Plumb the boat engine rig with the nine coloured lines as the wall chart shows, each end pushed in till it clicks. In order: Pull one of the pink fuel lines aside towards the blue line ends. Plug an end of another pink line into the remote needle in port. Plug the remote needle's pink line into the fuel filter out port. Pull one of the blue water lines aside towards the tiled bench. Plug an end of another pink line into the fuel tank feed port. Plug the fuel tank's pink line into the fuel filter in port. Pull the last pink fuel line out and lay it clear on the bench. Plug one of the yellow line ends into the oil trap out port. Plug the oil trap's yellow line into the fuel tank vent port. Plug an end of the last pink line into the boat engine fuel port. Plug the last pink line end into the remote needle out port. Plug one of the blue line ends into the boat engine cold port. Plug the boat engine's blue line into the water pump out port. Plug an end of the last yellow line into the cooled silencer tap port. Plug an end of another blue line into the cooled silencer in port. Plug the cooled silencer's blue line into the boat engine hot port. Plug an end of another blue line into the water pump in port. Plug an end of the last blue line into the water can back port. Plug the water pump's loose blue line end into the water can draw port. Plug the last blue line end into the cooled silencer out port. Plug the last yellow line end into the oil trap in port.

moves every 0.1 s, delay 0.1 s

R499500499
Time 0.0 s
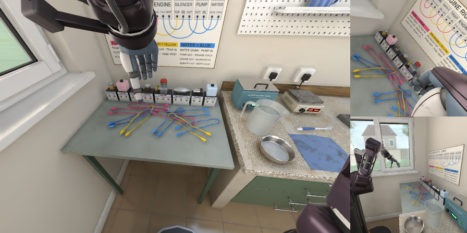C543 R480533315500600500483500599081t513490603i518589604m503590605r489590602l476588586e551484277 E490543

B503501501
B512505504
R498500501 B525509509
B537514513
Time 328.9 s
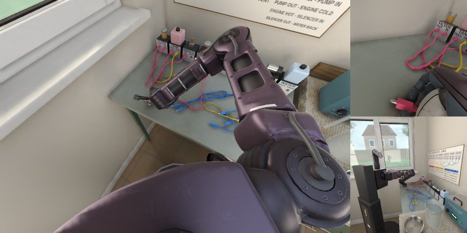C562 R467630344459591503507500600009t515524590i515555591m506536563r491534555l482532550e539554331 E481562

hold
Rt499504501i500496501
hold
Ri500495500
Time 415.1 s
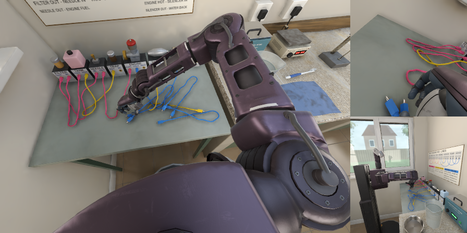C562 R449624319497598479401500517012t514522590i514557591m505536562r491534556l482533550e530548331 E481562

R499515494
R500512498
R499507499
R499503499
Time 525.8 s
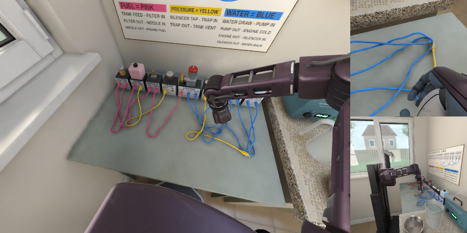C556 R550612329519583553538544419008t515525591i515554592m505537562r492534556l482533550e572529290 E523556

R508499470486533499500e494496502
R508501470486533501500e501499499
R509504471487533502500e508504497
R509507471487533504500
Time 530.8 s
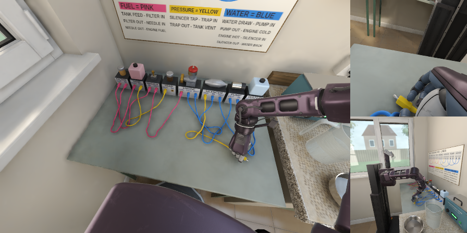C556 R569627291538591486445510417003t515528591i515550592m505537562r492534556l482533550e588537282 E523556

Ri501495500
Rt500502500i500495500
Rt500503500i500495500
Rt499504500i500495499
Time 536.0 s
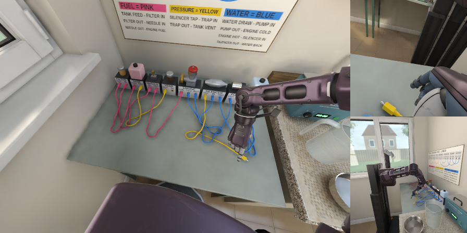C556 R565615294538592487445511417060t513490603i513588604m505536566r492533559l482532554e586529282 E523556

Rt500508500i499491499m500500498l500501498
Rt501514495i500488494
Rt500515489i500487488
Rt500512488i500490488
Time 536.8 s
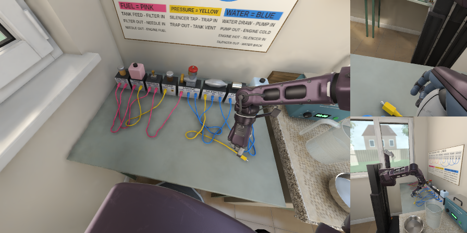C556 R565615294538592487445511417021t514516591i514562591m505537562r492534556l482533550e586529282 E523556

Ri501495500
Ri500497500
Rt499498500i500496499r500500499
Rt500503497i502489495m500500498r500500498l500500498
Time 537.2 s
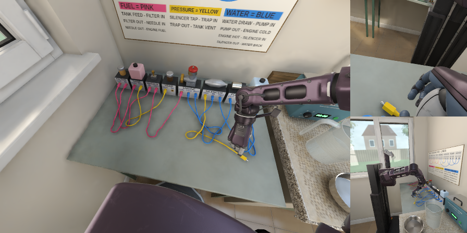C556 R565615294538592487445511417009t515524590i515555592m505536562r492534556l482533550e586529282 E523556

Rt500501500i500498500m500500501r500500499l501500500
Rt501509497i501493497m500500499r500500499l500500499
Rt500500501i499505502m500500501r500500501l500500501
Ri499505502
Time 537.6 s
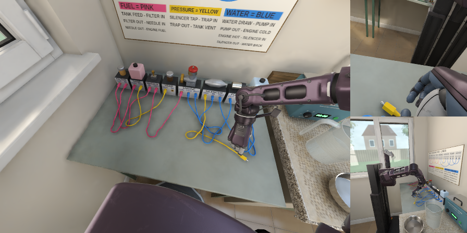C556 R565615294538592487445511417003t515527589i516549590m505536562r492534555l482533549e586529282 E523556

hold
Rt500498501
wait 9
R499499500
hold
hold
hold
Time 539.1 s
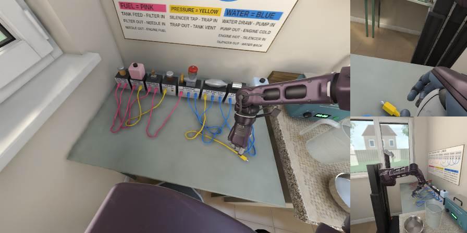C556 R565615294538592487445511417007t515525590i515554592m505536562r492534556l482533550e586529282 E523556

hold
R501505497
R503515494
R506523491500499500500
R506525490
R505522492
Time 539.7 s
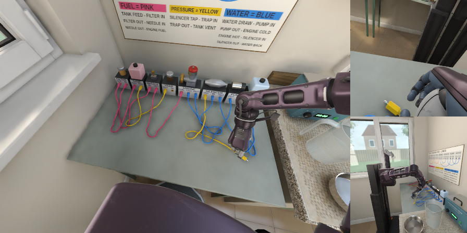C556 R567622292538592487445511417007t515525590i515554592m505536562r492534556l482533550e587534282 E523556

R502519495
R501516498
R500514499
R499509499
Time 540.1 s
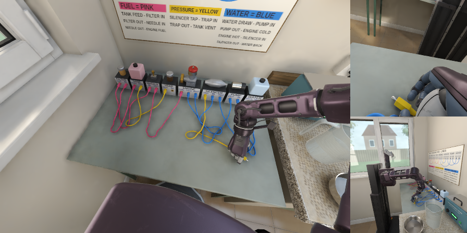C556 R568629290538592487446511417007t515525590i515554592m505536562r492534556l482533550e587539283 E523556

hold
R499502500
hold
Ri500502501
Rt500505500i500497501
hold
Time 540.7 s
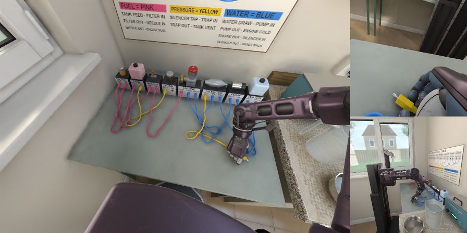C556 R568630290538592487446511417007t515525590i515553590m505536562r492534556l482533550e588539283 E523556

hold
R500502501t500504498i500497499
Rt501513492i502489494m500500498r500500498l500500498
Rt503521487i504482489m500500497
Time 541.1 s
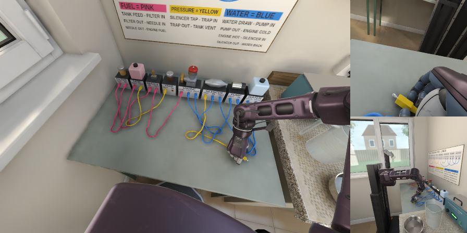C556 R568630290538592487446511417004t515527591i515551591m505536562r492534556l482533550e588539283 E523556

Rt503521486i504482488r500500497l501500498
Rt503520487i504482489m500500497l501501498
Rr500500498
Rm500500497r500500498l500500498
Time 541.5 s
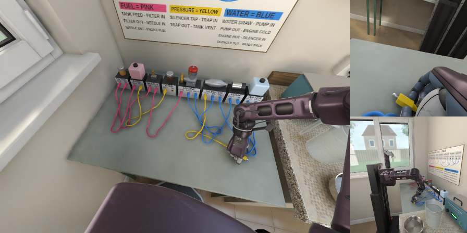C556 R568631290538592487446511417001t515530589i516550590m505536559r492534553l483533547e587539283 E523556

Rt503520487i504481488r500500498l500500498
Rm500500497r500500498
hold
Rt502521487r500500498l500500498
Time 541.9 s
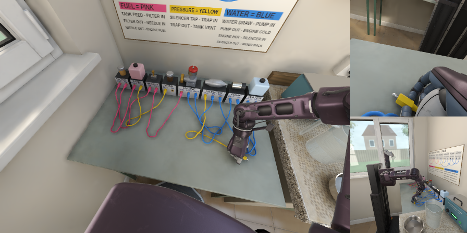C556 R568631290538592487446510417000t515530589i516550590m505536554r492534550l482534545e587539283 E523556

Rm500501499
R499497499
R499492499i504480487m500501499r499501499l500501499
R499484499t503519488i504481488m500501499
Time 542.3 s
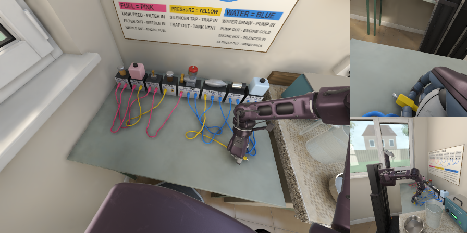C556 R568629290538592487446511417001t514530589i515550591m505537553r492534548l482534543e588538282 E523556

R499478500t503514492i503485492m500501498r500501499
R499472500t502510496i502489495r500501499l500501499
R499472500
R499481499m500500501r500501499
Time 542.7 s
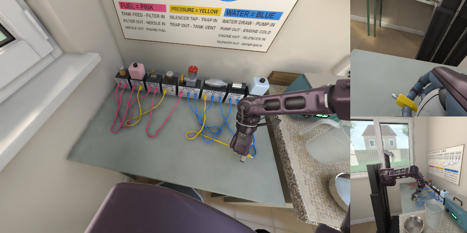C556 R568620290538592487446511417002t514529591i517549591m505538551r492535547l482535542e589531280 E523556

Rt502511494
hold
hold
R479496488501504503500
R460493477503506506500e505496494
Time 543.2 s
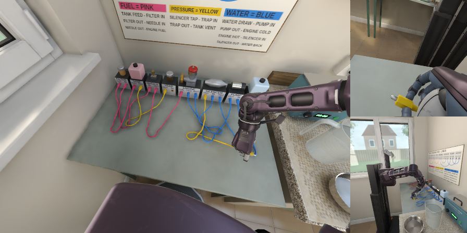C556 R568618290538592487446511417002t514529591i517549591m505538553r492536546l482536542e589530279 E523556

R447488474504503507500e503497496
R445486479504497505500t503514492i501488493l500500501e492498506
R444482491503487502500t503516491i501486492
R444480501503478500500t503518489i503484490
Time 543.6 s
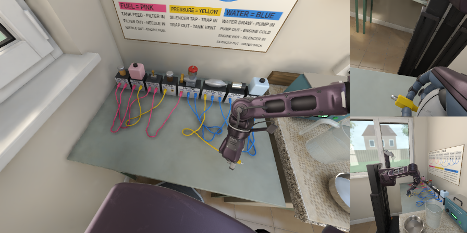C556 R547613281531595491444511418002t514529590i515549591m505538553r492536546l481536542e585527282 E523556

R446479509504472498500t503520487i504483488
R450479513504469498500t503522486i504481487
R456481518505469498500t504522485i505480485
R460485521506470498500e457501516
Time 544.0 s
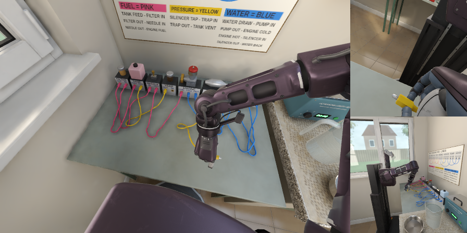C556 R528605285533594509480516403001t514530590i515549591m505538553r492536546l481536543e563522292 E523556

R466489525507472499500e466509513
R471492527508473499500t503519488i504481487e468503509
R475494529508474500500t503521486i505480485e467491503
R476494529509475501500t502520488i504481487e468488500
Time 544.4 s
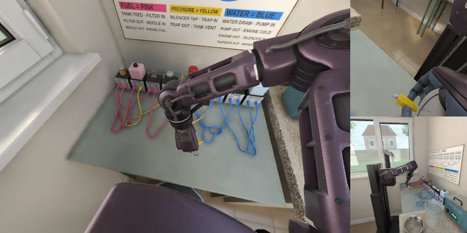C556 R514601296527591530518526405001t515530590i515549591m505538553r492536546l481536543e549523295 E523556

R476495529508475502500t502515492i503485491m500500499r499501500l500500499e474490499
R477495529508475503500t501511495i502488494
R477495529508475503500t502510495i502490494
R478495527507477504500t502513493i501488493l501500500
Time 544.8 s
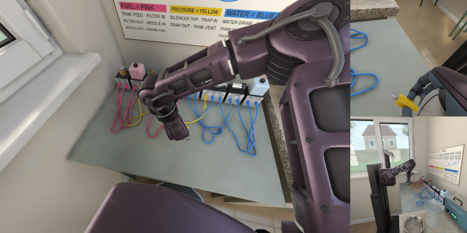C556 R506599307514588545545535418001t513530590i517549591m505538552r491536546l481536542e542520295 E523556

R486496518505485503500t504515491i501486491m500500501
R494498507t504517490i501484490
R499500500501499500500t504513493i501488493
R500500499t503510495i502490495
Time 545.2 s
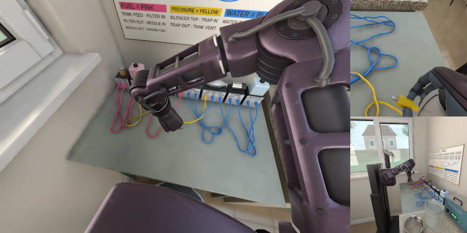C556 R499597315500585552560542432001t513530590i515549591m505538552r491537546l482536542e539520295 E523556

hold
B502503500
B507513500
B514526499
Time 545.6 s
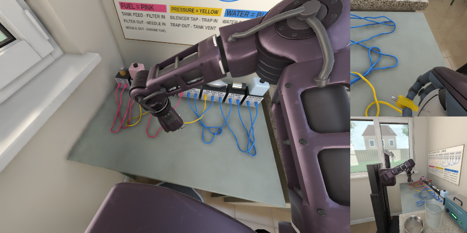C556 R499597315500585553560542432002t513529590i517549591m505538553r491537547l482536542e538520297 E523556

B518534499
B517531499
B511520500
hold
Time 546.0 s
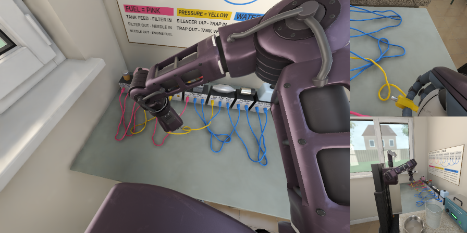C556 R500598315500585552560541432002t513529590i517549591m505538553r491537547l482536542e540520294 E523556

hold
hold
hold
hold
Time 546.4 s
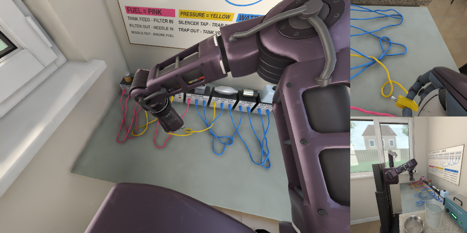C556 R499597315500585553560542432002t513529590i517549591m505538553r491537547l482536542e538520296 E523556

hold
hold
Rt504511494
hold
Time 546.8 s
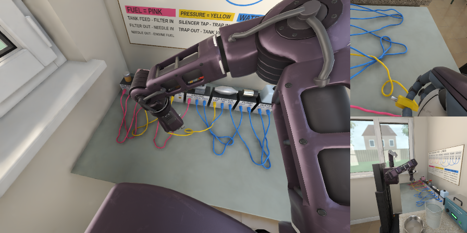C556 R499597315500585552560542432002t513529590i517549591m505538553r491537547l482536542e539520295 E523556

hold
hold
hold
R502498521503490504500e514507502
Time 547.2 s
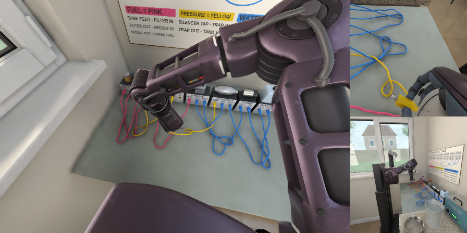C556 R499597315500585552560542432002t514529591i517549591m505538553r491537547l482536542e539520295 E523556

R504497541506479507500e528515504
R507504549507476509500e534526506
R506513544506478508500t503514492i501488493e531533506
R504522536505482507500t503516491i501486492e526542506
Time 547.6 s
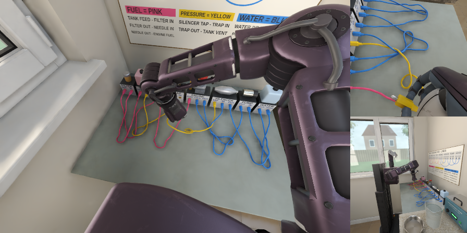C556 R500598330479581555570552451002t514529591i517549591m505538553r491537547l482536542e550529297 E523556

R502526529504486506500t503518489i502484490e522545504
R502528523503489505500t504520487i503483488e516541502
R502529520503490505500t505521486i503481486
R501529518502490504500t505522485
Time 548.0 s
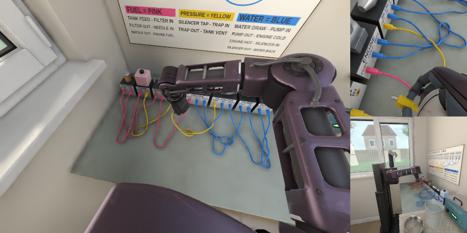C556 R501608341462576553573559467001t513530590i515549591m505538553r491537547l482536542e556545299 E523556

R501528518502491504500
R502528517502491504500e508543496
R502526516502492504500e508548494
R502518510501495503500e504534495
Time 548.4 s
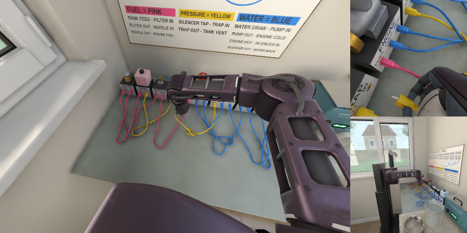C556 R501619349451572549573564478001t514530590i516549591m505538553r491537547l482536542e559559297 E523556

hold
R499501500t504520487i504481487
Rt503516491i503485491m500500499
Rt503511495i502489495r500500499
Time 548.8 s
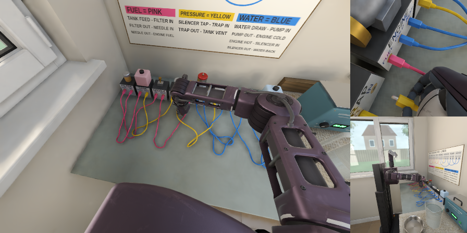C556 R502623351449571548573566481001t513530590i516549591m505538553r491537547l482536542e559562297 E523556

R500500503501500500500i502490495
R500501509502500499500
R501502514502499499500m500500501r500500501
R502502515t503513493i500488493
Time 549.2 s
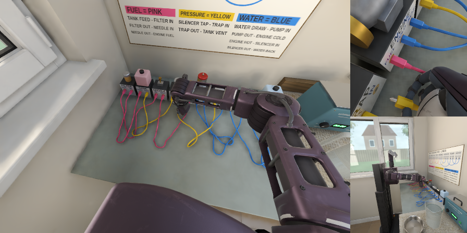C556 R502623352449571549573566481002t513529591i518549592m505538552r491536546l482536542e558562297 E523556

R502501512501500500500
Rt503515492i500486492
R500500501501500500500t504517490i501485490
Rt505519488i502483488
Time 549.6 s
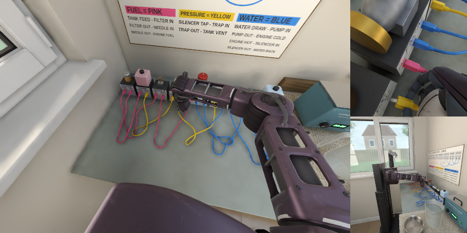C556 R502624357449571549574565482001t512530590i517549591m505538553r491536547l482536542e556563298 E523556

Ri502483489
Rt505520488i503482488
R499499500495506501500t506522486i504481486
R500498501490511502500t506522485i504480485
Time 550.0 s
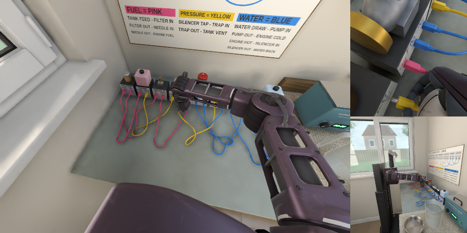C556 R503624357449571549574565482001t512530590i516548591m505538553r491536547l482536542e555563298 E523556

R500498501492510502500t506521486i504481487
R500498502t505517490i503485490m500500499r500500499
R500498503499502501500t505512494i502489494
R500497504t505511495i502490495
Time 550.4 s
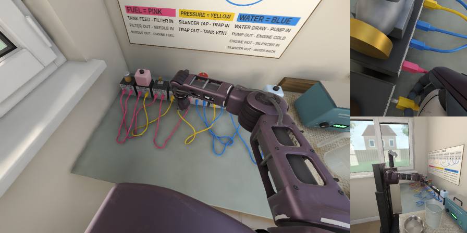C556 R503623358453574548570565469001t511530590i516548591m505538553r491536547l482536542e553563298 E523556

R500497503
Rt504514493i502487493
Rt504516491i500485491m500500501
Rt504518490i501483489
